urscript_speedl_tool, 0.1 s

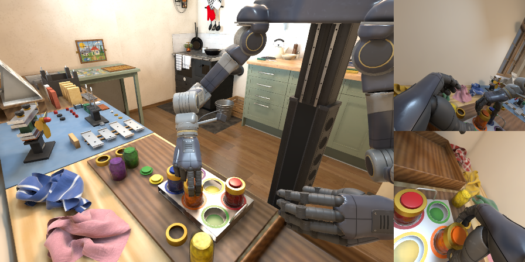R -9 418 459, 0 100 -1, 6 -1 -100, 55, tips 14 11 124, 23 81 125, 6 82 126, -10 43 56, -22 42 50. L 190 287 287, -60 38 71, 80 32 51, 76, tips 15 -1 125, 21 -92 126, 4 -92 125, -12 -93 122, -28 -94 108. Base. Camera 524, 0 47 88, 100 0 0

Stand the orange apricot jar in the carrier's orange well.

speedl(in_tool([0.002, -0.005, -0.021, 0.00, 0.00, 0.00]), a=5) # right
rq_move(78) # right
set_thumb([0.001, -0.030, 0.000]) # right
set_index([0.000, 0.021, 0.000]) # right
set_middle([0.000, 0.016, 0.000]) # right
set_ring([0.003, -0.004, 0.012]) # right
set_little([0.000, -0.016, 0.012]) # right
speedl(in_tool([0.000, 0.000, 0.000, 0.00, 0.00, 0.00]), a=5) # left
rq_move(52) # left
set_thumb([0.000, 0.000, 0.000]) # left
set_index([0.000, 0.000, 0.000]) # left
set_middle([0.000, 0.000, 0.000]) # left
set_ring([0.000, 0.000, 0.000]) # left
set_little([0.000, 0.000, 0.000]) # left
set_base([0.000, 0.000, 0.00])
